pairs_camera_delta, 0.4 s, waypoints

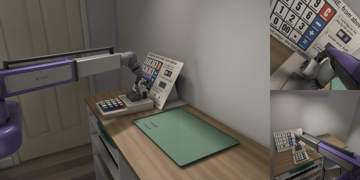R 49 1 1335, -10 95 30, 92 -3 39, 48, tips 15 13 122, 23 77 123, 6 77 123, -8 29 64, -17 31 56. Base. Camera 558, -4 -94 -34

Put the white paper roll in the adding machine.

position x=-1 y=+4 z=+2 grip=-14 thumb thumb_x=+0 thumb_y=+4 thumb_z=+0 index index_x=+0 index_y=-2 index_z=+0 middle middle_x=+0 middle_y=-2 middle_z=+0 ring ring_x=+0 ring_y=+0 ring_z=-1 little little_x=+1 little_y=+0 little_z=+1 | base forward=+0 left=+0 turn_left=+0.0
